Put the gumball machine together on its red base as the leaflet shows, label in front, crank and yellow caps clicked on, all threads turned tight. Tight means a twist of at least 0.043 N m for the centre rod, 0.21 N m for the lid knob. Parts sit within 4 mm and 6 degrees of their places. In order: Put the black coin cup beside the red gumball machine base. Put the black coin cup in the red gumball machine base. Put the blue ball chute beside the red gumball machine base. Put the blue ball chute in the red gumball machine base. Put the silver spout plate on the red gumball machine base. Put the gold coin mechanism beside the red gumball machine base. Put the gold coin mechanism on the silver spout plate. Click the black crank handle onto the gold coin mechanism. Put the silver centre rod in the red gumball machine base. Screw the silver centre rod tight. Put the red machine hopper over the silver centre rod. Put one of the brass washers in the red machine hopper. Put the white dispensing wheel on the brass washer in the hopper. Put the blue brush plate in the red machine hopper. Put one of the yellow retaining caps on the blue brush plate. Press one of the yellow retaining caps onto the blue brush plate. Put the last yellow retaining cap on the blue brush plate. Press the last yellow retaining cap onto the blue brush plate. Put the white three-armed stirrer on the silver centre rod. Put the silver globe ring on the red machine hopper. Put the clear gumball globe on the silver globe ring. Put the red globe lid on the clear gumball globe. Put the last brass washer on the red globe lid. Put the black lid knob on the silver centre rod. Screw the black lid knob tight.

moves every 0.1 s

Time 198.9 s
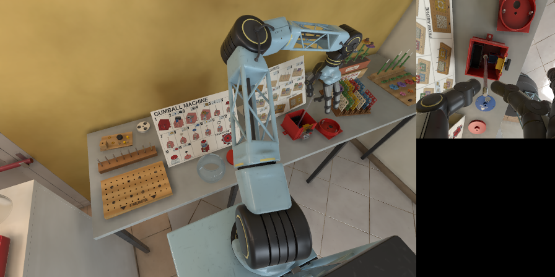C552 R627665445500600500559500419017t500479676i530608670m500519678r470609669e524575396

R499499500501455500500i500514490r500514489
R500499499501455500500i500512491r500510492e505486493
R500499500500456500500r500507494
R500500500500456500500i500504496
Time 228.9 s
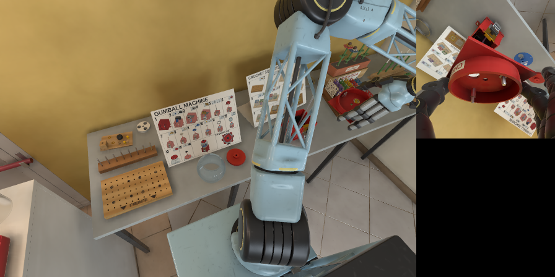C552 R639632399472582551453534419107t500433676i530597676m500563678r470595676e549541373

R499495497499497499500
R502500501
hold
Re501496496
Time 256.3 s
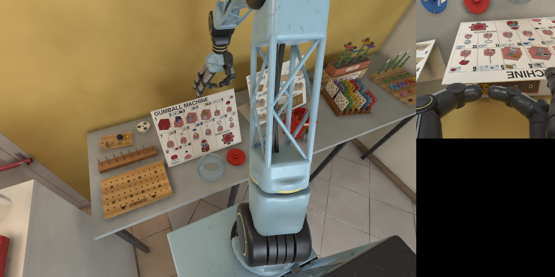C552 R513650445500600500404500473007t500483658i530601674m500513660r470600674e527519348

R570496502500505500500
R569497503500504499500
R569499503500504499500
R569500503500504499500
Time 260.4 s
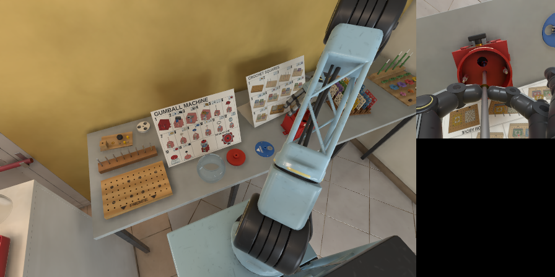C552 R626686445500600496401499488005t500483658i530601674m500512660r470600674e578547369

Rt500499500m500501500
hold
Rt500498500m500502500
hold
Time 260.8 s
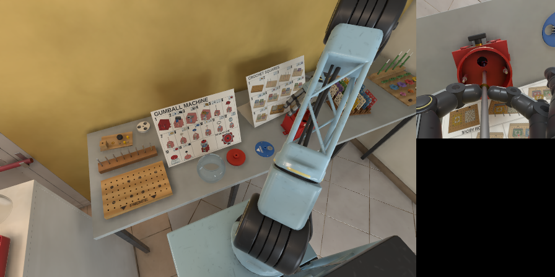C552 R626686445500600496401499488008t500482658i530601674m500513660r470600674e578547369

Rt500496500m500504500
Rt500495500i500508495m500506500r500508495
Rt500496500i500516490m500506500r500516490
Rt500498500i500516489r500516490
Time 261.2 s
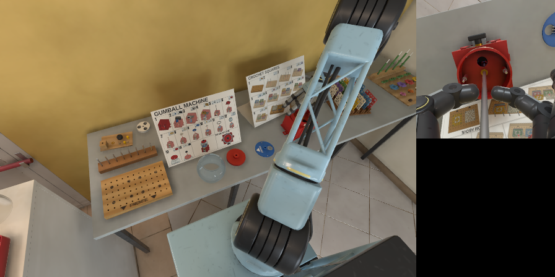C552 R626686445500600496401499488018t500478658i530611667m500519660r470610668e578547369

Ri500514490r500514490
Ri500510492r500510492
R500498500r500507494
R500493500i500504497r500505496
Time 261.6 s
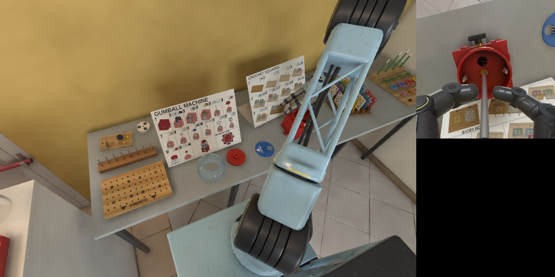C552 R626686445500600496401499488020t500477658i530623658m500520660r470623659e578547369

R500485500
R499474500i500501499
R500465500
R500454500
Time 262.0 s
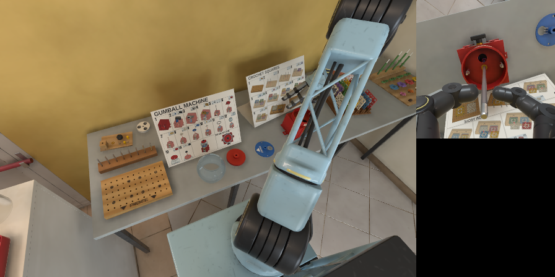C552 R626674445500600496401500488020t500477658i530624657m500520660r470625657e576543365

R500448500
R500449500
R500457499
R500474500
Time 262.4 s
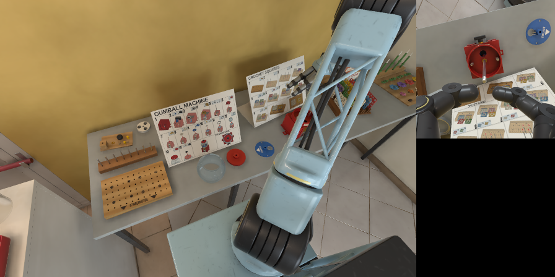C552 R626655445500600496401500488020t500477658i530625657m500520660r470625657e573535359

R500490500
hold
hold
hold
hold
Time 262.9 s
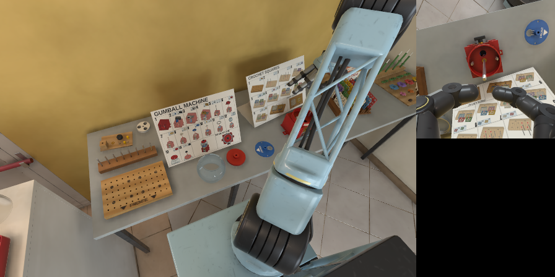C552 R626654445500600496401499488020t500477658i530625657m500520660r470625657e573534358

Rt500497503m500503503
Rt500483515m500517514
Rt500460521m500543520
Rt500443516m500557515
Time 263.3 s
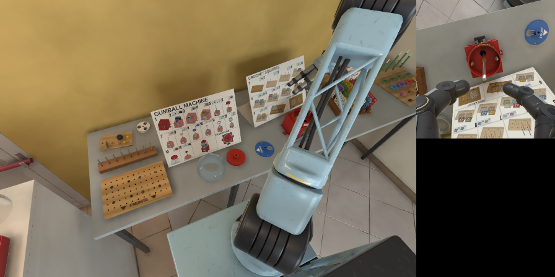C552 R626654445500600496401499488072t500454676i530625657m500549678r470625657e573535358

Rt500446505m500551504
Rt500467499m500531498
Rt500482496
Rm500504499
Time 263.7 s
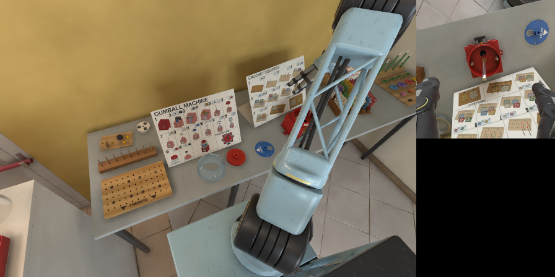C552 R626654445500600496401499488152t500410677i530625657m500590678r470625657e573535358

hold
R493498504500499500500t500502499m500497500
R480495510500497501500t500506499m500493499
R463492515501494502500t500509499m500491499
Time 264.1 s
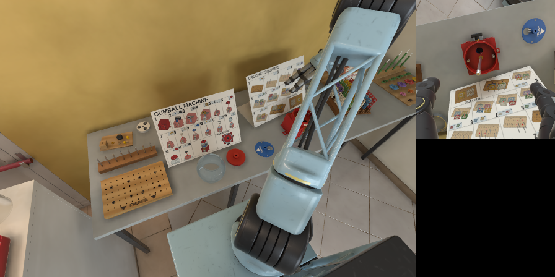C552 R621653447499600496401498486148t500413676i530625657m500584678r470625657e571534358

R449491515501493503500t500510499m500490499
R440491512501492503500t500510500m500490500e477490497
R436492509502492504500t500508500m500490500e475488495
R433494506502491504500t500507500m500490500e477488493
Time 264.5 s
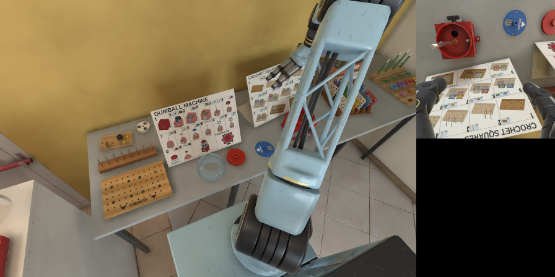C552 R596649452495600498404494474125t500424676i530625657m500572678r470625657e563530357

R433496503502491504500t500506500m500489500
R432497502501491504500t500506499m500489500
R433497503502492504500t500507499m500488500
R432498503502492504500t500508499m500494500
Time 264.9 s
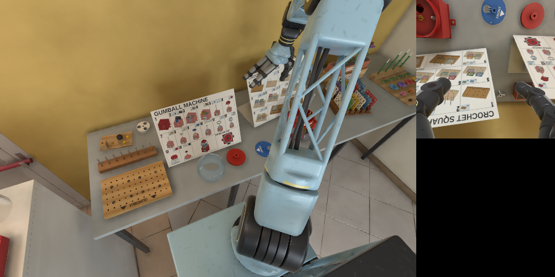C552 R569648454490600500408491462104t500431676i530625657m500558678r470625657e554525354

R433498501502492504500t500508500m500495500
R433498501502491504500t500509500m500497500
R433499501502491504500t500503500m500498500
R433500502503492504500t500505501i500497502m500486500r500498501
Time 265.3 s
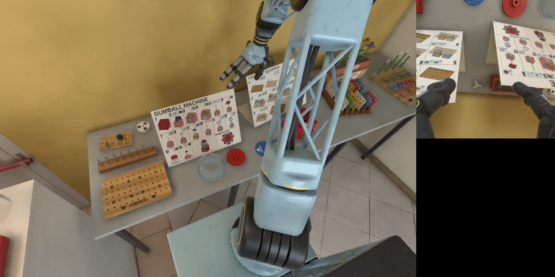C552 R540647455486599501414488451094t500438676i530624657m500555678r470625657e547523353

R433500501503492504500t500499500i500501500m500499500r500500499
R433500500503491503500t500502500i500501499r500501499
R434501501503491503500i500502499m500502500
R433502500503492504500t500504500m500503500e480501504
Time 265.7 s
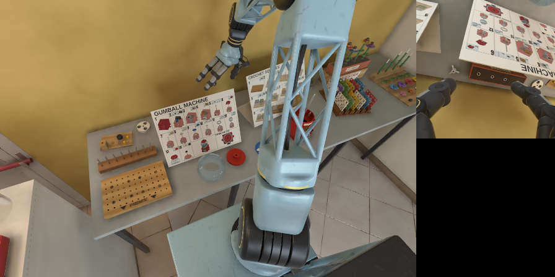C552 R513648456482598503421487440089t500440676i530625656m500552678r470625656e540522353

R433502500503492504500
R433502499503492504500t500503500
R433503499503491503500
R433504499504491503500
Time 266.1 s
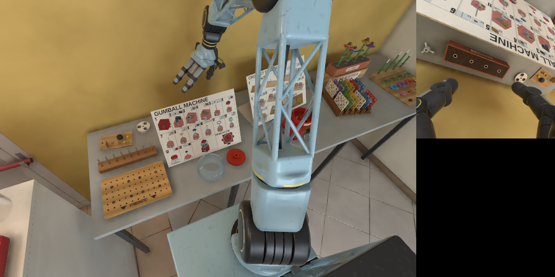C552 R485649455477597505429486431088t500443676i530625657m500554678r470625657e531524356

R433505499504492503500
R433507498504492504500
R434508497504492504500
R434511496504492503500
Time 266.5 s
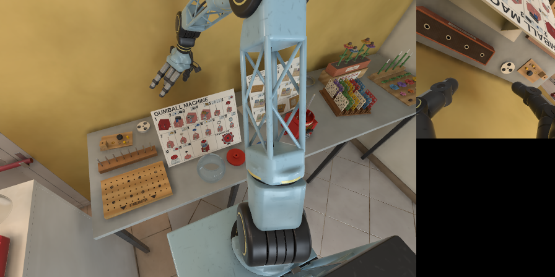C552 R457652455472596507438487422088t500443676i530625657m500554678r470625657e523528360

R434512494504492503500
R436517493504492503500e473513511
R438521492505492504500e472515511
R442528490505492504500
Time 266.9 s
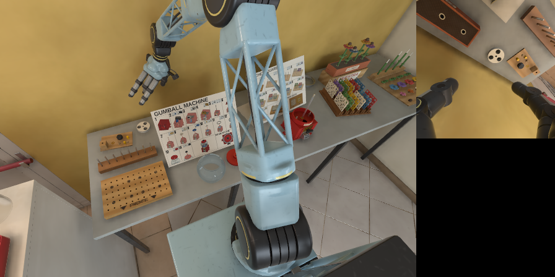C552 R430660452468594508448490415088t500443676i530625657m500554678r470625657e512534365

R448534489504492503500
R458540490504493503500
R466545492504493503500
R475547493504494503500
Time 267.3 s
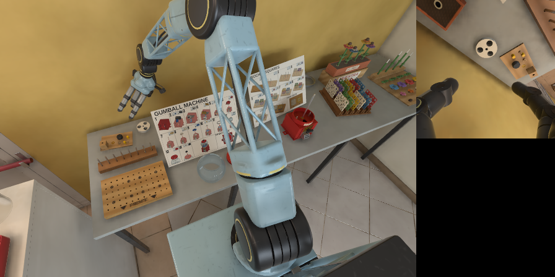C552 R413676448464593509458493410088t500443676i530625657m500554678r470625657e503543372

R482547495504494502500
R488545497504495502500
R492541498504495502500
R495538500504496502500
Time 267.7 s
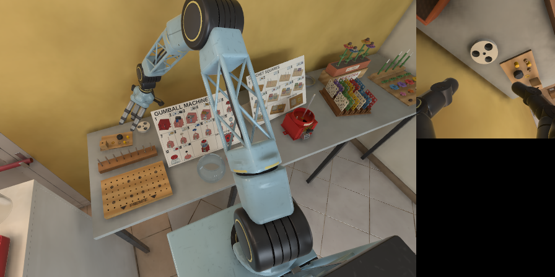C552 R408694447461591511465497406088t500443676i530625657m500554678r470625657e499554379

R497538500503496502500
R497538500503496502500
R497536501503496502500e497524514
R498527501502497501500
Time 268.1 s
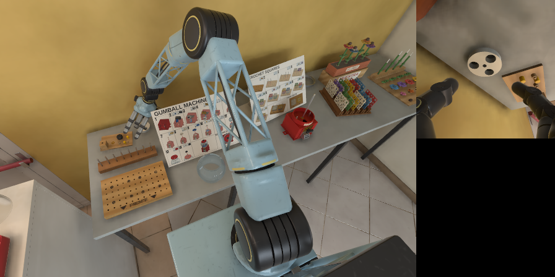C552 R406710447458590512471499404088t500443676i530625657m500554678r470625657e498564386

R499513501
hold
hold
hold
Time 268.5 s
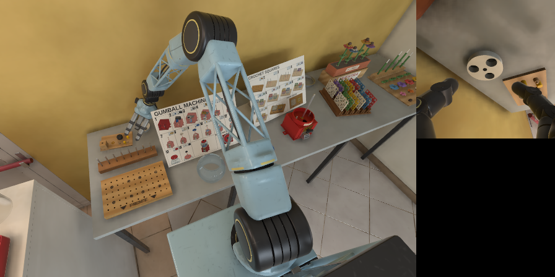C552 R406711448458590512471500404088t500443676i530625657m500554678r470625657e497566387

R498511501
R497521501
R495526501
R495522501501501501500
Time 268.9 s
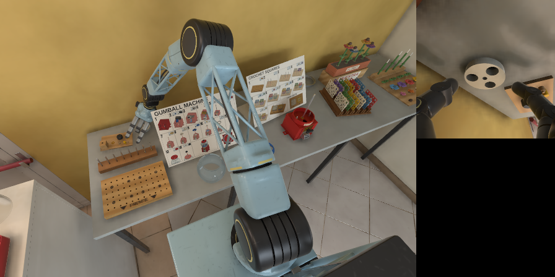C552 R405719448458590512471500404088t500443676i530625657m500554678r470625657e496572389

R496516501
R498512501
R499507501500500500500
R500503500
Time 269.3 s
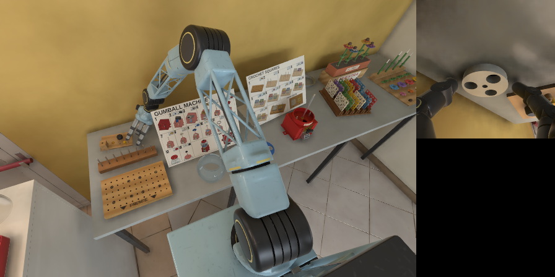C552 R404724448458590513471500404088t500443676i530625657m500554678r470625657e494576391

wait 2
Rt500503500m500496500
Rt500505500m500495500
Rm500495500
Rt500505500m500495500
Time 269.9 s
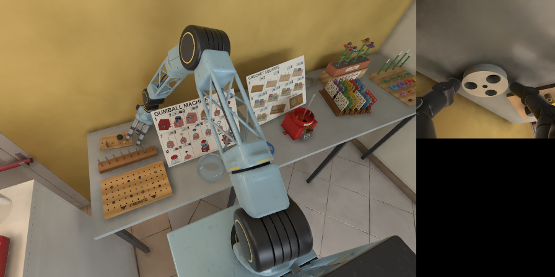C552 R404724449458590513471500404080t500447676i530625657m500550678r470625657e494576391

Rt500505500m500495500
Rt500505500m500495500
Rt500505500m500495500
Rt500501500m500498500
Rt500504499i500498502m500493499r500496504
Rt500506500i500493506m500490499r500493506
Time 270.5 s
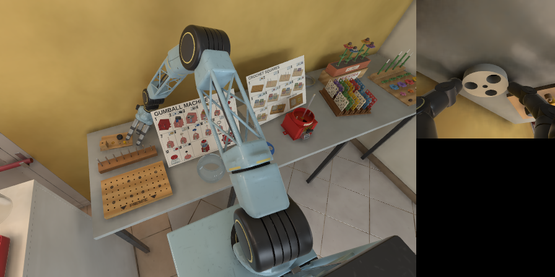C552 R404724449458590513471500404072t500450676i530624658m500546678r470623658e494576391

Ri500491507r500493506
Rt500507500i500491507m500490499r500492506
Ri500492506r500492506
Ri500492505r500492506
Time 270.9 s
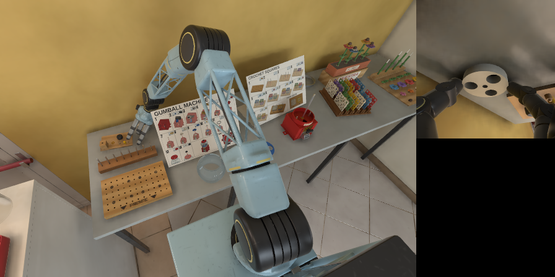C552 R404724449458590513470500404071t500451676i530613666m500545678r470614666e494576391

Ri500492505r500492505
R501495500i500492505r500492505
R502486500i500492505r500492505
R503479500500501500500i500492505r500492505
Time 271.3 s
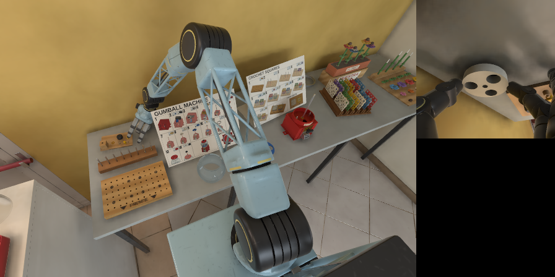C552 R404720448458590513470500405071t500451676i530603672m500545678r470604672e495574390

R503476501499502499500
R504476503498504499500
R504477504497505498500
R505477505497506498500
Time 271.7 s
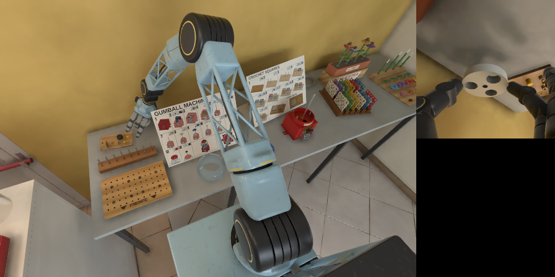C552 R406711450460591513465498406071t500451676i530599675m500545678r470599675e495567386

R504477505497506498500
R506477505498506499500
R507478506498506499500
R508478506498506498500e496485489
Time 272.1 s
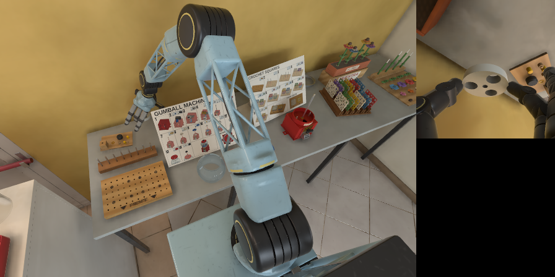C552 R408701452463592513456496410071t500451676i530599675m500545678r470599675e495561383

R507478506497506498500e495486488
R510475507497507498500
R515470509497509498500
R523462513496512497500
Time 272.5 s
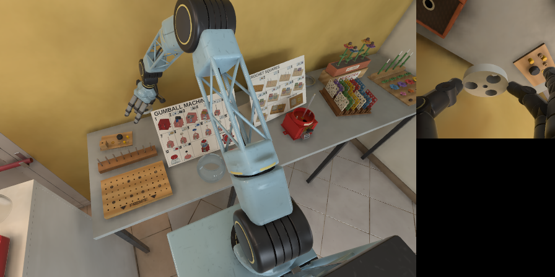C552 R414690455467593514446493416071t500451676i530599675m500545678r470599675e494554377

R531456515495515496500
R540454517495517496500
R547456517495517496500
R552461516495518495500
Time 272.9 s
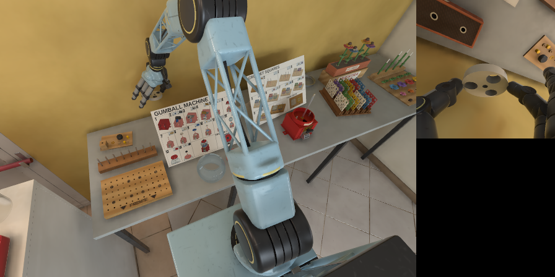C552 R431672462475596514428491432071t500451676i530599675m500545678r470599675e498543370

R556465515495518495500e509480484
R559470513496519495500
R562474510497519495500
R564478507497519496500
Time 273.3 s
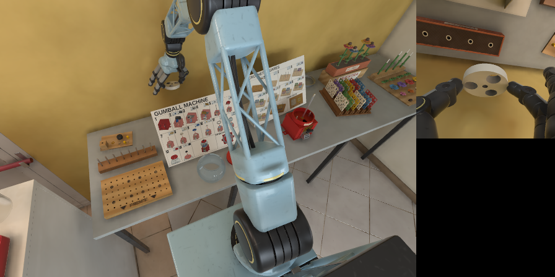C552 R455660466484598515412493454071t500451676i530599675m500545678r470599675e503535364

R565481505497518496500
R566484503498518495500
R566486501498519495500
R566488498498519495500
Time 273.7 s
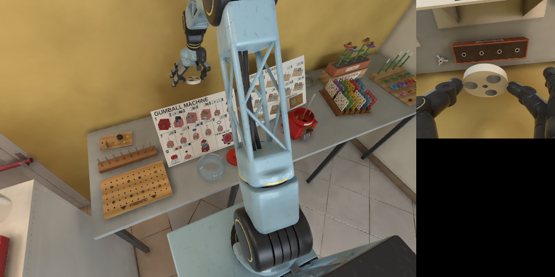C552 R483653467493599515402496479071t500451676i530599675m500545678r470599675e510529359

R567490497499519496500e508489489
R567491496499518496500
R566492495500519495500
R567493494500519495500
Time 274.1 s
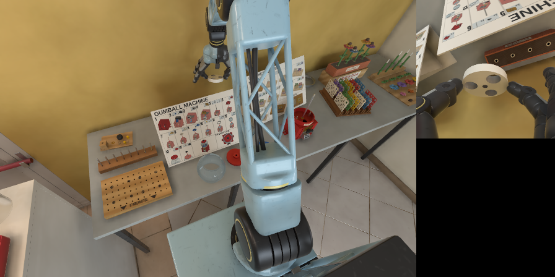C552 R510650465502599515400501506071t500451676i530599675m500545678r470599675e514525354

R567494493501519495500
R567495492501518496500
R565495492502518496500
R566496491502519496500
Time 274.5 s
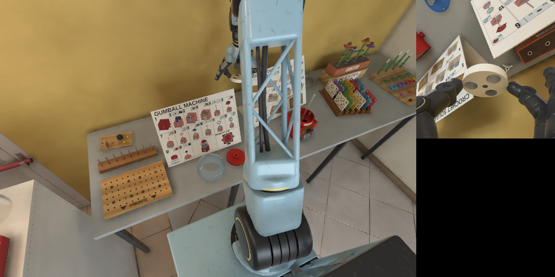C552 R538648462511598516406506532071t500451676i530599675m500545678r470599675e518522351

R566497490502519495500
R566498490503518495500e505499499
R566498490504518496500e505500501
R566499489504518496500
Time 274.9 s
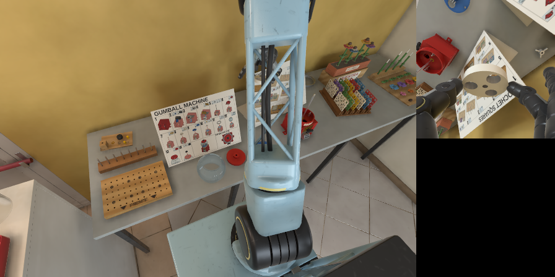C552 R566647458520597516418508556071t500451676i530599675m500545678r470599675e522521351

R567500488504518496500
R566501489505518496500
R565501489505518496500
R565502488505518495500
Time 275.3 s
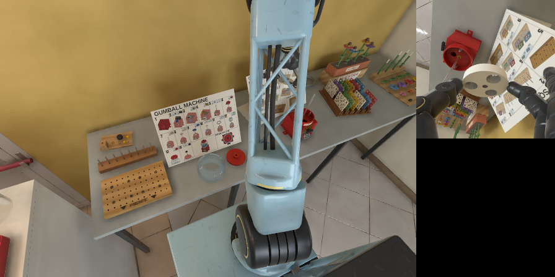C552 R593647452529594516436507576071t500451676i530599675m500545678r470599675e526522353

R565503488506518495500
R562503489506517496500
R556503490506515497500
R547503492505512497500
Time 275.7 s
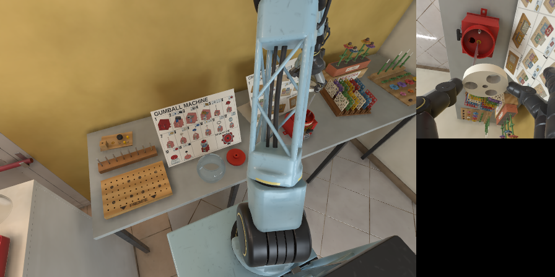C552 R618648448537592515455503589071t500451676i530599675m500545678r470599675e531525357

R537503494505510497500
R525501496503506498500e502506508
R512500498502503499500e499504504
Re498501501
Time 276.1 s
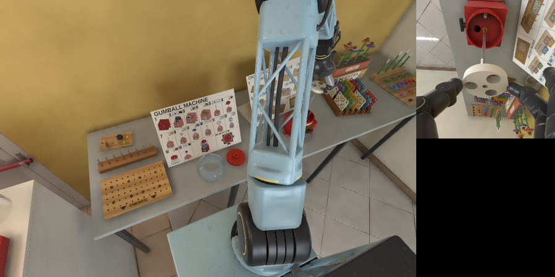C552 R627649446540590516463500593071t500451676i530599675m500545678r470599675e533527360

R499500500500500499500
hold
hold
hold
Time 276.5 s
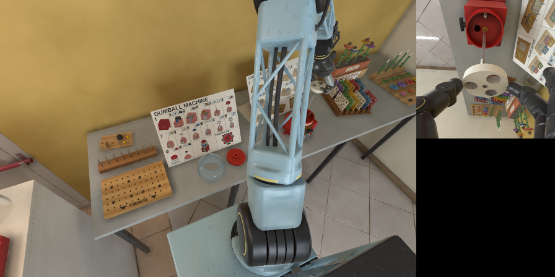C552 R627649446541590516463501593071t500451676i530599675m500545678r470599675e533528360

R498507495
R497513492501500500500
R497515493
R499512497
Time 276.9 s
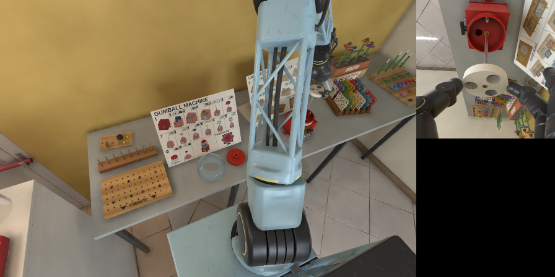C552 R626654444541590517463500593071t500451676i530599675m500545678r470599675e533528361

R500511499
R500509500
R500505500
hold
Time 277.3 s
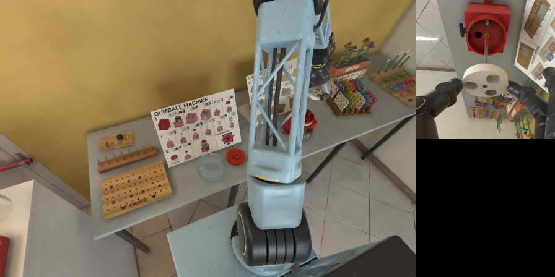C552 R626657444541590517463500593071t500451676i530599675m500545678r470599675e533529362

hold
hold
R500504499
R500509499
R500511500
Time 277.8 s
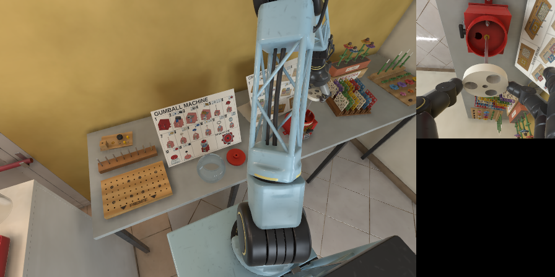C552 R626659444541590517463500593071t500451676i530599675m500545678r470599675e534530363

R500508500
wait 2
R500500500
hold
R500502500
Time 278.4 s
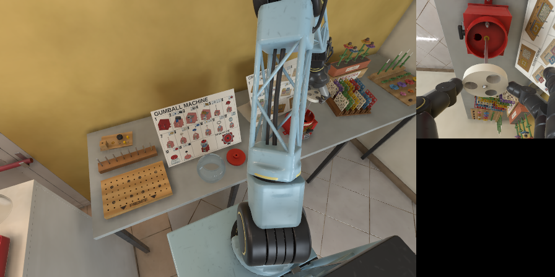C552 R626661444541590517463500593071t500451676i530599675m500545678r470599675e534531364

R500513500
R499527499
R499539500
R500543500
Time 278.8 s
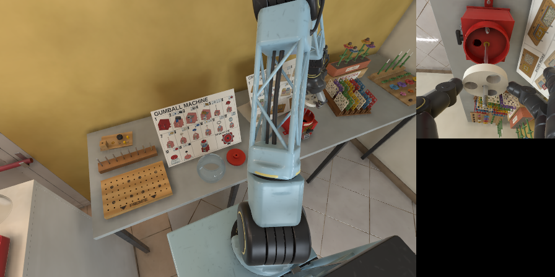C552 R626670444541590516463500593071t500451676i530599675m500545678r470599675e535535368

R500541500
R499537500
R499530499
R499524499
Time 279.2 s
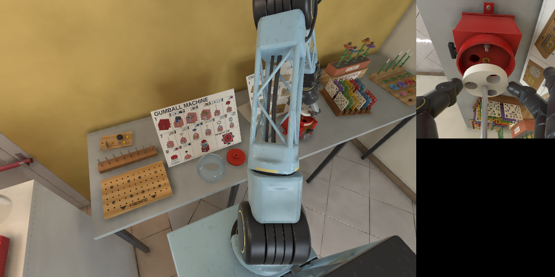C552 R626686444541590516463500593071t500451676i530599675m500545678r470599675e538543376

R499516499
R500510500
R500505500
hold
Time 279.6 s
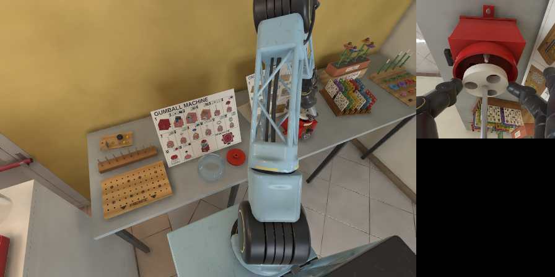C552 R626691444541590517463500593071t500451676i530599675m500545678r470599675e539545378

hold
hold
Rt500503500m500495500
R500498500t500501500m500499500
R500494500t500499500m500501500
